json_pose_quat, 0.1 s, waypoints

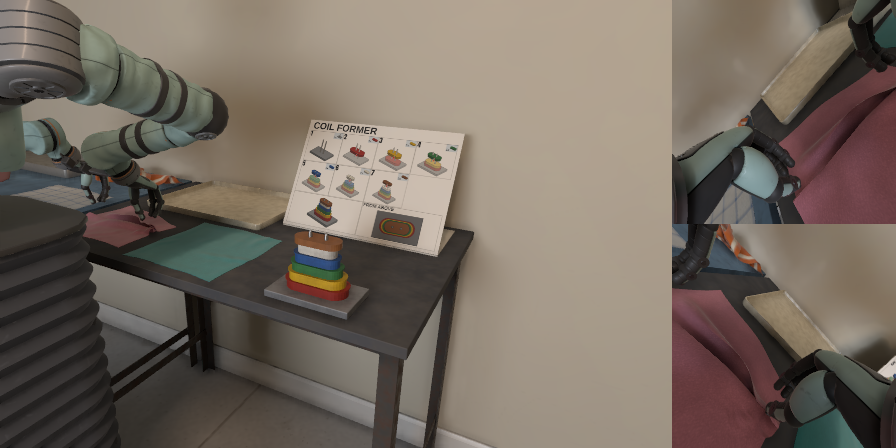R 430 50 45, 1 0 -100, 100 -3 1, 15, tips 13 25 105, 18 53 105, 3 53 105. L 430 233 54, 1 0 -100, -100 3 -1, 10, tips 12 -28 104, 18 -51 105, 4 -50 105. Base. Camera -290 -825 407, 85 41 -34, 45 -89 3
{"right": {"position": [0.430, 0.050, 0.045], "rotation": [0.003, 0.717, 0.697, 0.002], "gripper": 0.015, "thumb": [0.013, 0.025, 0.105], "index": [0.018, 0.053, 0.105], "middle": [0.003, 0.053, 0.105]}, "left": {"position": [0.430, 0.233, 0.054], "rotation": [0.002, -0.698, 0.716, -0.002], "gripper": 0.010, "thumb": [0.012, -0.028, 0.104], "index": [0.018, -0.051, 0.105], "middle": [0.004, -0.050, 0.105]}, "base": [0.000, 0.000, 0.000]}

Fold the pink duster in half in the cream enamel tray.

{"right": {"position": [0.441, 0.050, 0.065], "rotation": [0.002, 0.720, 0.694, 0.001], "gripper": 0.014, "thumb": [0.013, 0.026, 0.105], "index": [0.018, 0.052, 0.105], "middle": [0.003, 0.054, 0.105]}, "left": {"position": [0.429, 0.230, 0.058], "gripper": 0.021, "thumb": [0.013, -0.024, 0.105], "index": [0.018, -0.055, 0.105], "middle": [0.004, -0.055, 0.105]}, "base": [0.000, 0.001, 0.000]}
